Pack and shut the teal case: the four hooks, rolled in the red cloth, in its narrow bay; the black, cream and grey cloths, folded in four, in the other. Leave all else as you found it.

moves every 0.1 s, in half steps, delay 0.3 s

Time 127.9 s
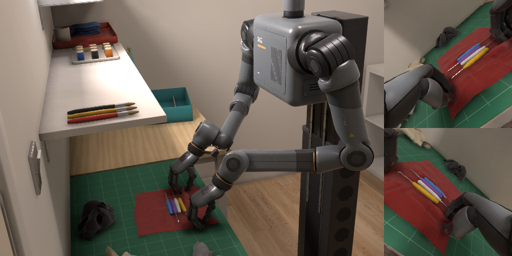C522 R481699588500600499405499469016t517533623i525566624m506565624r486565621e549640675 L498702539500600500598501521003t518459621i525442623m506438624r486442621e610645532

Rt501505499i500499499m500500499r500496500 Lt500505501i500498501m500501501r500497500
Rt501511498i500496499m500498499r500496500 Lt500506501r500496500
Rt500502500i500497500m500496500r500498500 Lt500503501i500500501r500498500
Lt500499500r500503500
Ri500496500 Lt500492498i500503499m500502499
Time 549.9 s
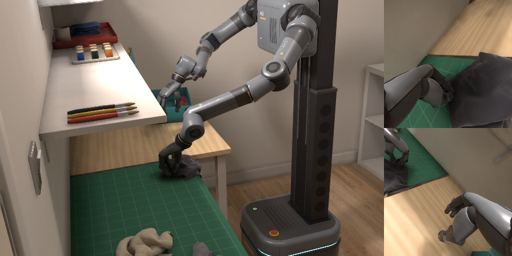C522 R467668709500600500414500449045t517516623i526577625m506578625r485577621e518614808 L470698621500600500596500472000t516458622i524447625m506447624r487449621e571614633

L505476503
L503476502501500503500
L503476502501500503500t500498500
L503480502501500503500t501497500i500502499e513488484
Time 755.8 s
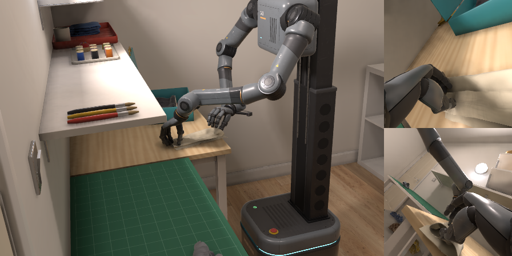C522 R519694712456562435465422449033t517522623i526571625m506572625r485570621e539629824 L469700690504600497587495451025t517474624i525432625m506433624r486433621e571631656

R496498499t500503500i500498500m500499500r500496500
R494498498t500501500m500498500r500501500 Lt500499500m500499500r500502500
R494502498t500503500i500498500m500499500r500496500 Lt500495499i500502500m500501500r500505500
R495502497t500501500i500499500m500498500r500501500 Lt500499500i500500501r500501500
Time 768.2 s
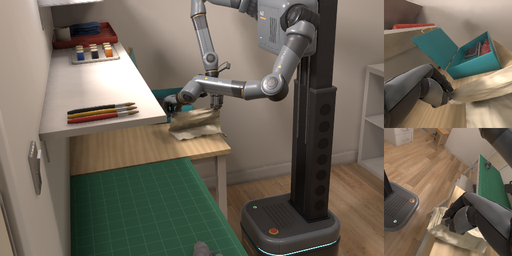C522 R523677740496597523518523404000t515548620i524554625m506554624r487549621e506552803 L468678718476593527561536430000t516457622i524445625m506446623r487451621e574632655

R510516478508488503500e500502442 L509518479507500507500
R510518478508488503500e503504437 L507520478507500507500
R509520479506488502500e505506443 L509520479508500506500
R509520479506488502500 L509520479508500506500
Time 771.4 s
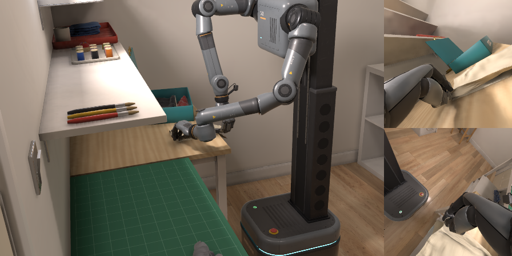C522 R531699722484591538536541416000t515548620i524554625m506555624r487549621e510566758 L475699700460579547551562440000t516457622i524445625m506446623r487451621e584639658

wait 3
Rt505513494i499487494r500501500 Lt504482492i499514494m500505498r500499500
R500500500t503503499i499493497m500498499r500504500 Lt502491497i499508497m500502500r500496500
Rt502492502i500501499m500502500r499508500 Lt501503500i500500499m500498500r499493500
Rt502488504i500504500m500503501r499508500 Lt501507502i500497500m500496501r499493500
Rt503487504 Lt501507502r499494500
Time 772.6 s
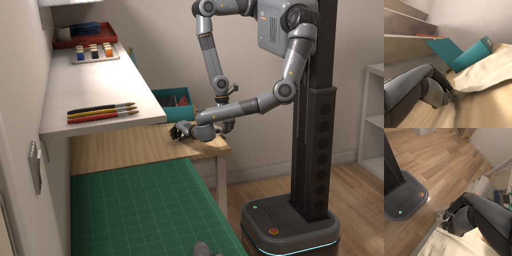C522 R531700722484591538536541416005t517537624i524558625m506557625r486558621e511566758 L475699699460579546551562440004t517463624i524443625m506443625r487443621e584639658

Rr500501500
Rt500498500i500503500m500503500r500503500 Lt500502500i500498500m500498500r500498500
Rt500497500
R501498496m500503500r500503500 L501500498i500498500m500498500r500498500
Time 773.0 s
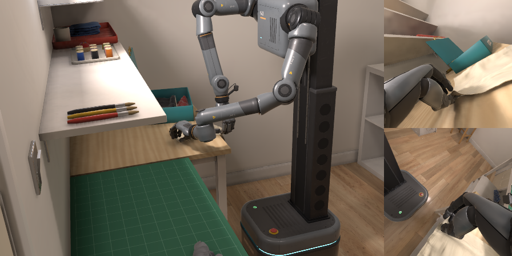C522 R531699721484591538536541416011t517533624i525560625m506560625r486560621e511566758 L475699699460579547551562440010t517466624i525440625m506440625r486440621e584639658

R501498491500502500500 L503498495
R503498488t500499500i500501500 L505498489t500501500i500499500m500499500
R507496483497502501500t500499500r500501500 L507498483
R509496479497504501500i500501500m500501500 L508498481t500501500r500499500
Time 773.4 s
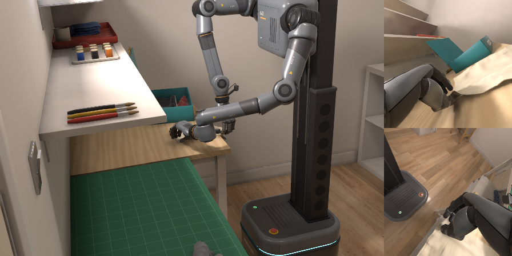C522 R531699721484591538536541416016t517531624i525563625m506563625r486563621e511566758 L475699699460579547551562440014t517468624i525438625m506438625r486438621e584639658

R509496479498504499500t500499500 L508500481
R508494484497504498500t500499500i500501500m500501500r500501500 L509500482i500499500m500499500
R509494489497504498500t500499500 L511498481
R511494495496506499500t500498500i500502500m500502500r500502500 L507496483t500501500i500499500m500499500r500499500
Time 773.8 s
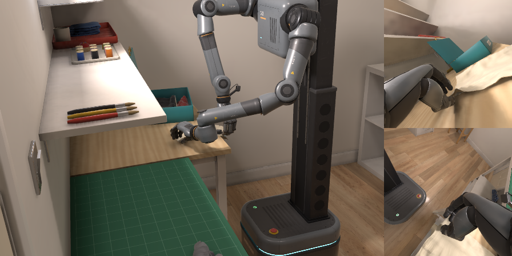C522 R533699717485592537533540415018t517530624i525564625m506564625r486564621e512566756 L477699695460579547551562440015t517469624i525438625m506438625r486437621e586638657

R510492499493508500500 L506494484498500499500i500499500
R508488503491510499500t500498500i500502500m500502500r500502500 L506490487498500496500t500502500i500498500m500499500r500498500
R511486505488514499500 L505486489498498496500m500499500r500499500
R513484506484518499500t500498500i500502500m500502500r500502500 L505484489495498497500t500502500m500498500r500498500
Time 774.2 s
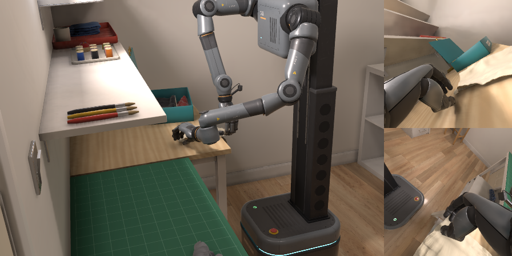C522 R535697715488593535530537412021t516528624i525566625m506565625r486566621e511566757 L479698691460579546551561440017t517469624i525437625m506437625r486436621e588638655

R513482509482520498500 L505482489493498496500i500499500r500499500
R512480508481520499500t500498500i500502500m500502500r500502500 L505478489493498493500t500502500i500499500m500498500r500498500
R512480508478522500500 L505476489493498493500i500499500r500499500
R512480508479524498500t500497500i500502500m500502500r500502500 L506476492493498493500t500502500i500498500m500498500r500499500
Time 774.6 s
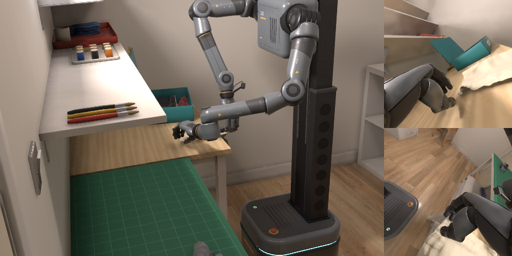C522 R537694715492596526520527406025t516526624i525568625m506568625r486568621e506569769 L480695688462581543554558439020t517471624i525435625m506435625r486434621e590637651

R512482511478524497500 L506474492493498493500m500499500r500499500e507480468
R511484509477524499500t500497500i500502500m500502500r500502500 L503474492492498494500t500502500i500498500m500498500r500498500e504478469
R509488511478526500500 L503478492493498496500m500499500e503480473
R508490510479524498500t501498500i500502500m500502500r500502500 L503480495494498494500i500499500m500498500e503482478
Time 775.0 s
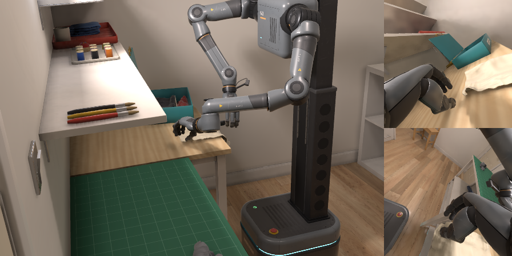C522 R540689716496599511503511401029t516524624i526570625m506570625r485570621e503578788 L481690686466586538558551437024t516473624i525433625m506433625r486433621e593634645

R506494509479522498500 L503480495494498494500i500499500m500499500r500499500
R506498509480520501500i500502500m500502500r500502500 L502482497495498497500t500501500i500499500m500499500
R505500511483520508500t500499500i500501500r500501500 L503484499495498497500i500499500
R504502512484518513500t500499500i500501500r500501500 L501486498496500495500t500502500i500499500m500499500r500499500
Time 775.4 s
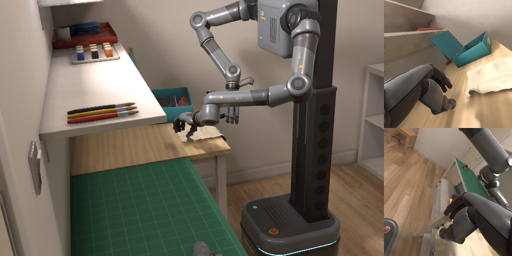C522 R541686717498600495484495401034t517522623i526572625m506572625r485572621e506589807 L482685684469589533561545435027t516475624i525432625m506431625r485431621e594630639

R505502511484518513500 L501486498496500495500
R504504512482520512500t500498500i500501500m500501500r500501500 L502486497i500499500m500499500r500499500
R504504515482520512500 L502486497497498498500
R505504518484520513500i500501500m500501500r500501500 L503486499496498495500t500501500i500499500m500499500r500499500
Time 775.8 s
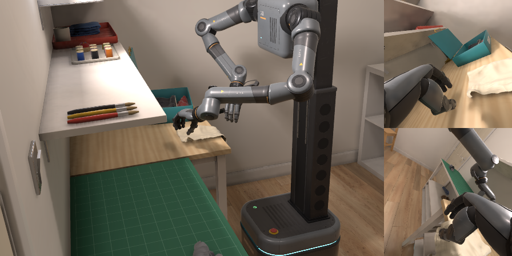C522 R542686719490598482471480406036t517521623i526573625m506573625r485573621e513599818 L482682683472591530563541434029t516476623i526431625m506430625r485430621e594627636

R506504516483520515500m500501500 L503486499496500495500
R503504517483520515500t500499500i500501500m500501500r500501500e528534509 L501488498495500497500i500499500m500499500r500499500
R503504517481520514500e526532505 L501488498495498497500
R505506518482520512500t500499500i500501500m500501500r500501500 L501486498496498495500t501501500i500499500m500499500r500499500
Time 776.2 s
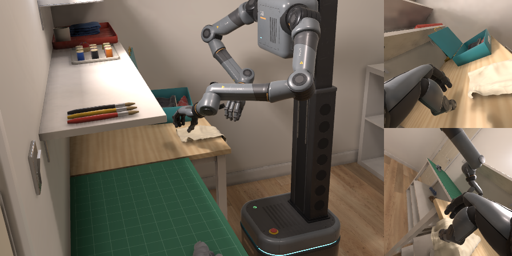C522 R542686722477593472459465416038t517519623i526574625m506574625r485574621e521608824 L483679683474593527565537434031t516477623i526430625m506429625r485429621e594625634

R505504518484520513500t500499500r500501500 L501486498
R504504519484520513500t500499500i500501500m500501500r500501500 L501488498497500498500t500502500i500499500m500499500r500499500
R504506519484520513500t500499500r500501500 L501488498495500497500
R505506518484520513500t500498500i500501500m500501500r500501500 L501488498i500499500m500499500r500499500
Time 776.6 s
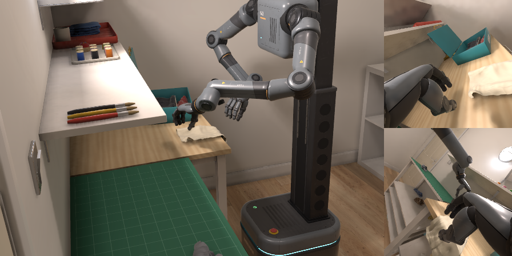C522 R542687726463586464451450429040t517518623i526575625m506575625r485575621e527615826 L483676682477594524567533433033t517478623i526429625m506428625r485428621e594624633

R503504517485518512500t500499500i500501500r500501500 L500490500498498496500
R503504517486516510500t500499500i500501500m500501500r500501500 L500490500t500501500i500499500m500499500r500499500
R503506517486516510500t500499500i500501500r500501500 L500490500497500498500
R503506517488516511500i500501500m500501500r500501500 L501492498t500501500i500499500m500499500r500499500
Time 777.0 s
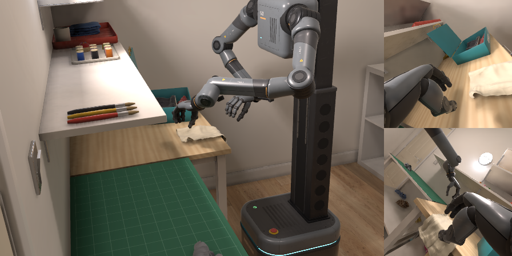C522 R542688730450577461446437444043t517517623i526576625m506576625r485576621e534623827 L483674682478595521568530433035t517479623i526428625m506427625r485427621e594622632

R503504514489514509500t500499500i500501500m500501500r500501500 L501492498498500499500
R502504511490512508500t500499500i500501500m500501500r500501500 L500494500499500497500t500501500i500499500m500499500r500499500
R502506511493512507500t500499500i500501500m500501500r500501500 L500494500
R501504510493510507500t500498500i500501500m500501500r500501500 L502496501498500499500t500502500i500499500m500499500r500499499
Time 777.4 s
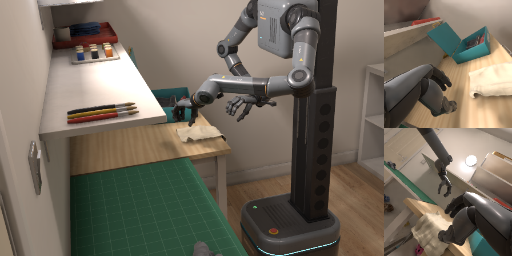C522 R542689733439569460446427458044t517516623i526577625m506577625r485577621e541628826 L484672682480596519568528433037t517480623i526427625m506426625r485426621e593622631

R501504510494508506500i500501500r500501500 L500496500t500501500
R501502506495504504500t500499500e503506492 L500498500r500499500
R501500503497502501500
hold
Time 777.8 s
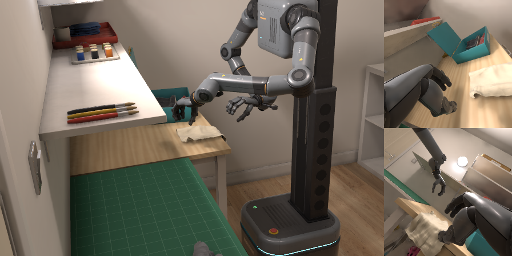C522 R542690736433563461446422467047t517515623i526578625m506578625r485578621e545632825 L484671682481596518569526432039t516481623i526426625m506425625r485426621e593621631

hold
hold
L499506512497502498500t500501500i500499500m500499500r500499500
L501512524495506497500t500502500i500498500m500498500r500498500
L498518535495508497500i500498500
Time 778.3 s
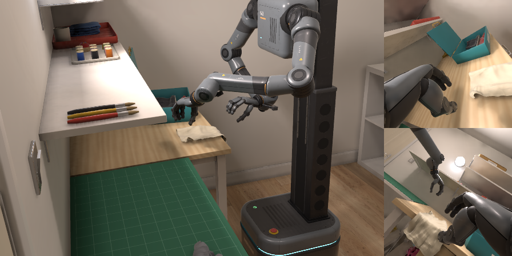C522 R542690736432562461446421470048t517515623i526579625m506579625r485579621e545632824 L484670682481597518569526432040t516481623i526425625m506425625r485425621e593621631

L497520541493510496500t500502500i500498500m500498500
L498524547494512494500t500502500i500498500m500498500r500498500
L497526551494512494500t500502500i500498500
L496528553492514494500t500502500i500498500m500498500r500498500
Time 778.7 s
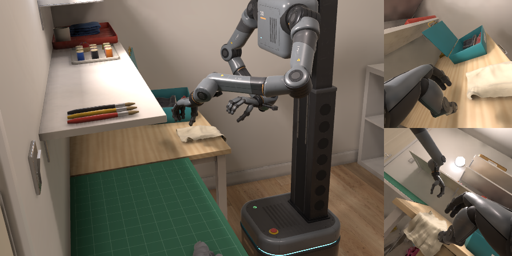C522 R542690736432562461446421470048t517515623i526579625m506579625r485579621e545632824 L484673686484597516567523429043t516483623i526424625m506424625r485423621e590622633

L496530553492514494500t500502500i500498500r500498500
L497530551492512494500t501502500i500498500m500498500
L499530548492512494500t501502500i500498500r500498500
L499528545493512496500t500502500m500498500r500498500
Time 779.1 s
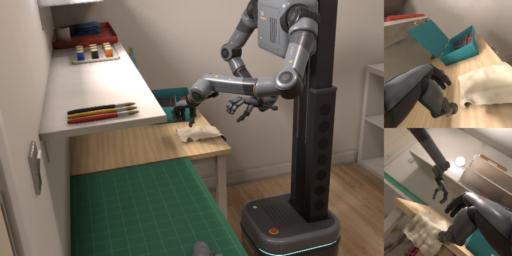C522 R542690736432562461446421470048t517515623i526579625m506579625r485579621e545632824 L483679697490599512560516422047t516485623i526422625m506421625r485421621e582624638

L499526538495510497500t500502500i500498500m500498500r500498500
L499524531495508497500t500502500r500498500
L497524522497506498500
L497522515498504499500
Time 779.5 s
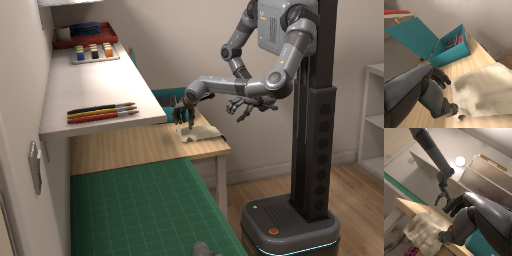C522 R542690736432562461446421470048t517515623i526579625m506579625r485579621e545632824 L482686708495600507553508416051t517487623i527419625m506419625r484419621e575626645

L501520510
L500518507500502500500
L500518507497502501500
L500518507497502501500
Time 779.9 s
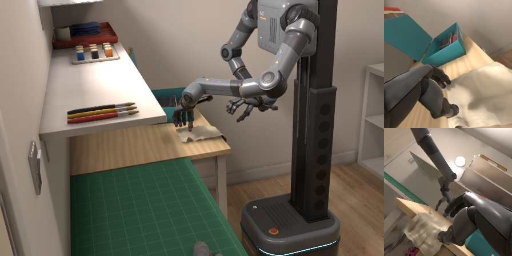C522 R542690736432562461446421470048t517515623i526579625m506579625r485579621e545632824 L482691713498600504549505413054t517488623i527418625m506418625r484417621e570627649

L498518506500502500500
L498518506
L499516504500502500500
L499514504
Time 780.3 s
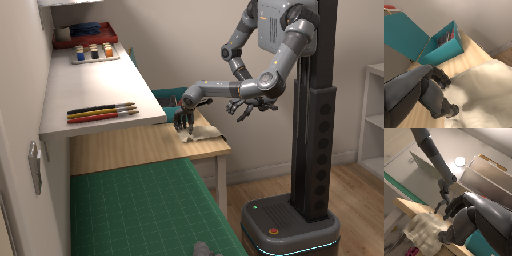C522 R542690736432562461446421470048t517515623i526579625m506579625r485579621e545632824 L482696714498600503548504412054t517488623i527418625m506418625r484417621e569627652

L499512504
L501508503
L500506500498500499500
L500504500
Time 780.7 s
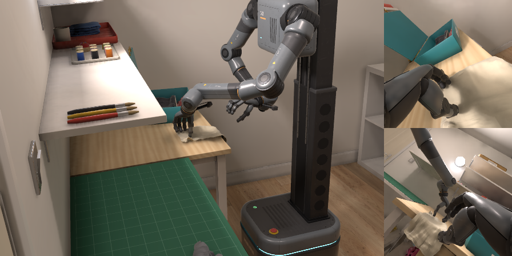C522 R542690736432562461446421470048t517515623i526579625m506579625r485579621e545632824 L482699716498600504547504412054t517488623i527418625m506418625r484417621e568628654

hold
hold
L500502500t500501500
hold
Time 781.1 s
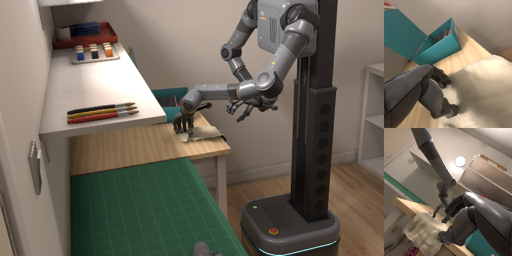C522 R542690736432562461446421470048t517515623i526579625m506579625r485579621e545632824 L482701716499600503547503412054t517488623i527418625m506418625r484417621e568628655

L500504500
L498506499
L497504498
L495504497
L492504497
L489504498
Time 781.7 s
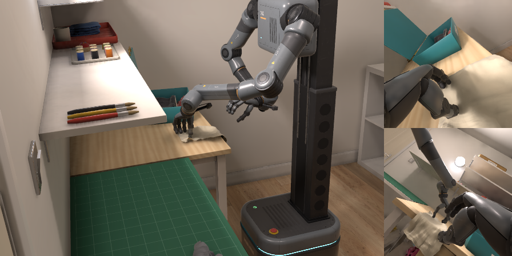C522 R542690736432562461446421470048t517515623i526579625m506579625r485579621e545632824 L481701716499600503547503412055t517489623i527418625m506418625r484417621e568628655

L486504496
L484504494t499500501
L483504493t498499501
L483506493
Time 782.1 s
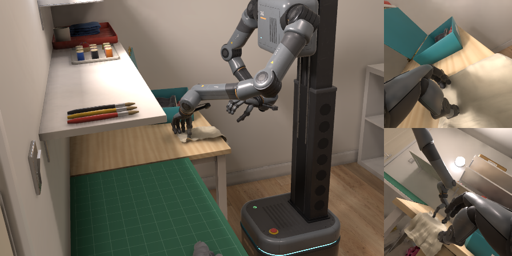C522 R542690736432562461446421470048t517515623i526579625m506579625r485579621e545632824 L480701716499600503547503412055t518490623i527418625m506418625r484417621e566628656

L481506492t498499500
L481506492t499501500i500501500m500501500r500502500
L480506494t500497500i500503500m500502500r501507500
L482506495t500493499i500505499m500503499
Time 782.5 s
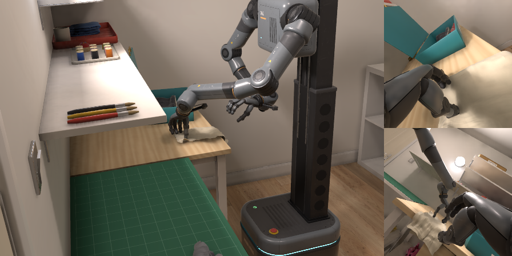C522 R542690736432562461446421470048t517515623i526579625m506579625r485579621e545632824 L476701715499600503547503412056t517490624i527418625m506418625r484417621e564627658

L483506493t500491499i500505499m500503499
L484506494i500504500m500503500r500503500
L486506496i500503500m500503500r500504500
L488506497t499498500m500503500r500505500
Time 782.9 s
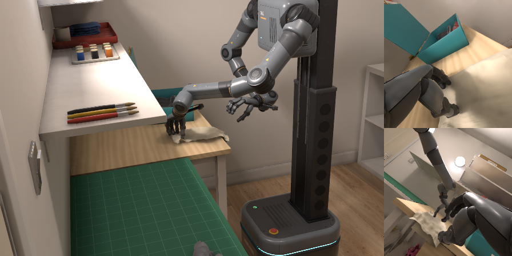C522 R542690736432562461446421470048t517515623i526579625m506579625r485579621e545632824 L472701713499600502547503412050t517487624i526422624m506420624r485423621e561625660

Lm500503500r500504500
Lt499500500r500503500
Lm500502500r500502500
Lt499500500r500502500
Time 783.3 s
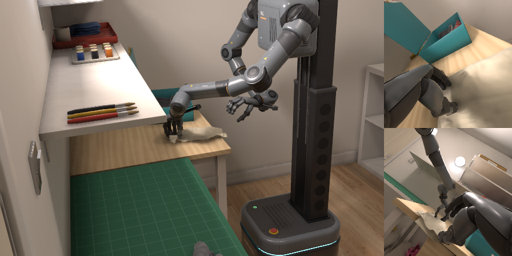C522 R542690736432562461446421470048t517515623i526579625m506579625r485579621e545632824 L469701713499600503547503412042t518483623i526425624m506424624r485428621e558624662

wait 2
R494506494499502502500t500499500i500502500m500502500r500501500
R490512486498502503500t500498500i500503500m500503500r500503500
R486518481498504506500t500496500i500504500m500504500r500504500
R483520479498504506500t500498500i500502500m500502500r500502500 Lt499501500
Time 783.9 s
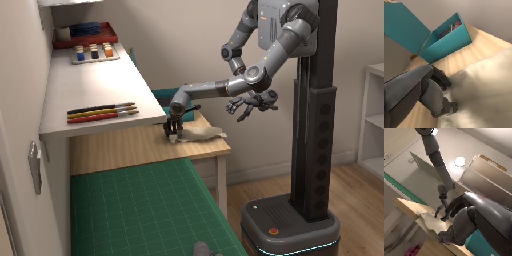C522 R542690736431561461447421470048t517514623i526579625m506579625r485579621e545632824 L469701713499600503547503412041t518483623i526425624m506426624r485431621e558624663

R482522476497504505500t500496500i500503500m500503500r500503500
R481524475497504505500t500498500
R478526476497504505500t500496500i500504500m500504500r500504500
R478524478497504505500t500498500i500502500m500502500r500502500
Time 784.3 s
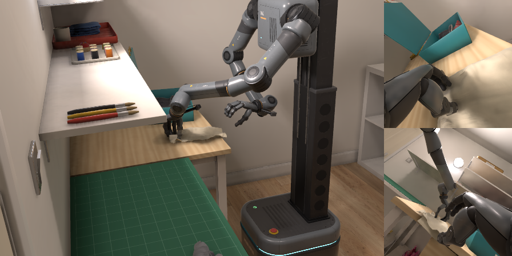C522 R539694732428558462449418473054t517512623i527582625m506582625r484582621e547636820 L469701713499600503547503412041t518483623i526425624m506426624r485431621e558624663

R481522482498504503500t500496500i500503500m500504500r500504500
R481518485499502502500
R483516489i500502500m500502500
R484516492m500501500
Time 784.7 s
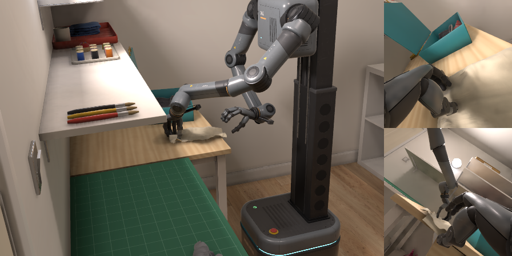C522 R534699727424553463452415477061t516508623i527586625m506586625r484586621e550640813 L469701713499600503547503412041t518483623i526425624m506426624r485431621e558624663

R486516493i500501500
R486514493t500499500i500501500r500501500
R486512496
R486510496i500501500m500501500
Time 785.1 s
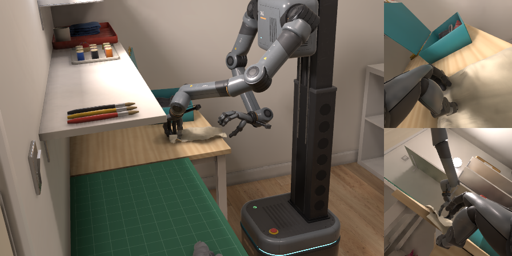C522 R531703725424553463452415477066t516506623i527588625m506588625r484588621e551641809 L469701713499600503547503412041t518483623i526425624m506426624r485431621e558624663

R486508496
R487506494
R487504494
R484502494
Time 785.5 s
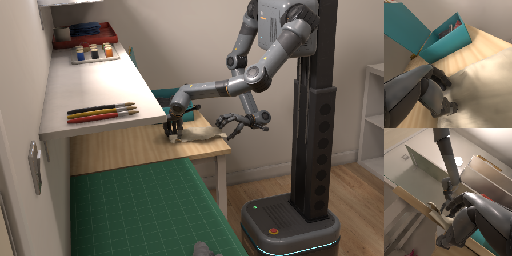C522 R528705724424553463452415477067t516505624i527588625m506589625r484589621e551642807 L469701713499600503547503412041t518483623i526425624m506426624r485431621e558624663

R483500493
R483500493
R483500493
R483498493t501501500r500499500e488496492
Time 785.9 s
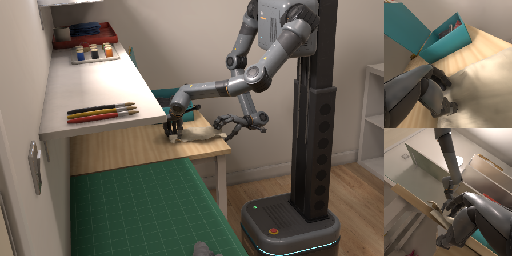C522 R525706722424553463452415477067t516505624i527589625m506589625r484589621e550642806 L469701713499600503547503412041t518483623i526425624m506426624r485431621e558624663

R484498494t501500500i500499500m500499500
R488500497
R489500498
R491500496
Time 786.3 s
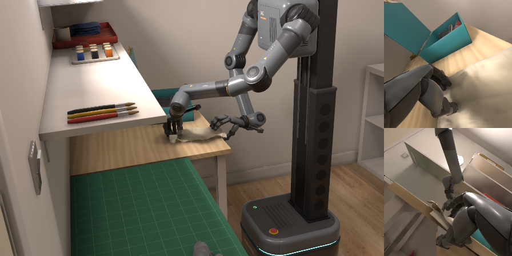C522 R521705721424553463452415477067t517505624i527589625m506589625r484589621e549641805 L469701713499600503547503412041t518483623i526425624m506426624r485431621e558624663

hold
hold
hold
Rt500502500r500497500
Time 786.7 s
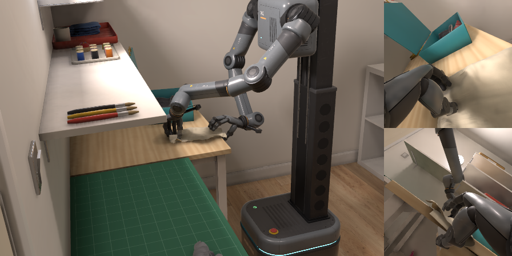C522 R519706720424553463452415477066t517505624i527588625m506588625r484588621e548641805 L469701713499600503547503412041t518483623i526425624m506426624r485431621e558624663

R500498500t500507500i500497500m500498500r500495500
R502496501t500502500i500498500r500498500
R502494501t500505500i500496500m500495500r500495500
R502494501t500504500i500495500m500495500
R502494501m500495500r500495500
R503494502t500504500i500495500m500495500r500496500
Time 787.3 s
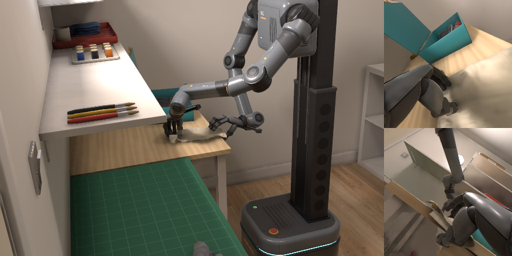C522 R519705720424553463452415477061t517509624i527586625m506587625r484585621e547640805 L469701713499600503547503412041t518483623i526425624m506426624r485431621e558624663

R503496502t500504500i500495500m500495500r500495500
R504496501i500495500m500495500r500495500
R504496501t499504500i500495500m500494500r500495500
R503496502t499504500i500495500m500495500r500496500
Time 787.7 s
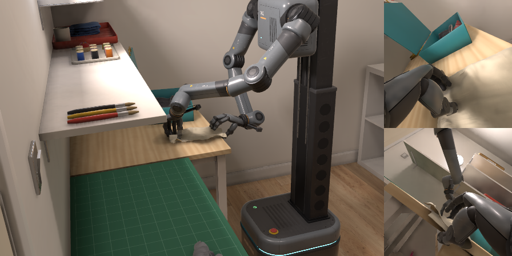C522 R520704721424553463452415477051t517513624i527581625m506581625r484580621e547640806 L469701713499600503547503412041t518483623i526425624m506426624r485431621e558624663

Rt500504500i499495500m500494500r500495500
R502498501t500504500i500495500
R503498502t500504500i499494500m500495500r500495500
R503500502t500504500
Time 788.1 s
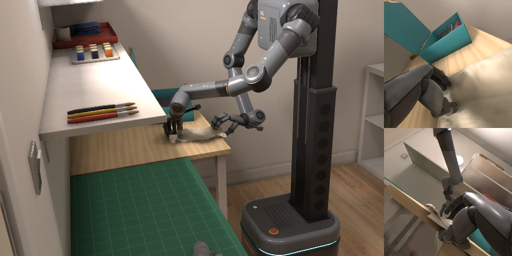C522 R521703721424553463452415477040t517518624i526575625m506574625r485574621e547640807 L469701713499600503547503412041t518483623i526425624m506426624r485431621e558624663

R504500501t500504500i500495500m500495500r500495500
R504500501t500505500
R504500501t500505500i500496500m500495500r500496500
R503500502t500505500i500497500r500497500
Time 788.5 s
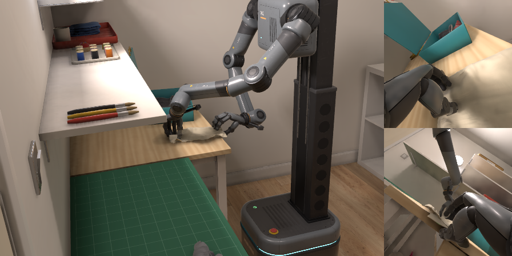C522 R522702722424553463452415477029t517522624i525568625m506568625r486568621e547640807 L469701713499600503547503412041t518483623i526425624m506426624r485431621e558624663

R503498502t500505500i500495500m500495500r500496500
R503498502t500505500
Rt500505500i500495500m500495500r500495500
R502500501t500505500
